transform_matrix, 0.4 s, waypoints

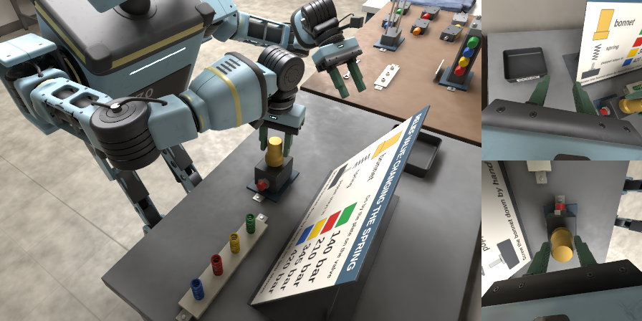R 489 59 118, -1 0 -100, -96 -29 1, 46. L 551 287 189, 72 -24 -65, -32 -95 0, 44. Base. Camera 837 -422 646, -50 52 -69, 74 67 -4
right matrix: 0.291 -0.957 -0.015 0.489 -0.957 -0.291 -0.001 0.059 -0.003 0.015 -1.000 0.118; gripper: 0.046
left matrix: 0.614 -0.319 0.722 0.551 -0.205 -0.948 -0.244 0.287 0.762 0.002 -0.648 0.189; gripper: 0.044
base: 0.000 0.000 0.000

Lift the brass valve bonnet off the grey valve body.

right matrix: 0.290 -0.957 -0.015 0.489 -0.957 -0.290 -0.001 0.059 -0.003 0.015 -1.000 0.117; gripper: 0.000
